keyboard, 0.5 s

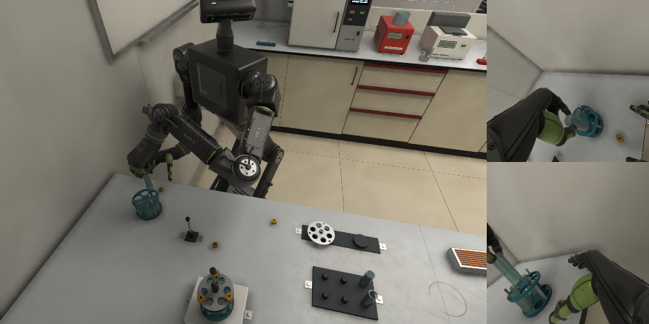R -334 768 736, -19 37 -91, -98 -16 14, 96, tips 15 -12 123, 21 106 124, 4 106 125, -13 107 122, -28 104 102. L -318 646 628, 0 100 0, 76 0 64, 10, tips 15 -30 124, 15 -65 125, 7 -45 62, -10 -43 56, -22 -42 51. Base. Camera 824, 1 69 73, 100 -1 0

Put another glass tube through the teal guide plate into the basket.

L> d1 f22 w1 k1 x10
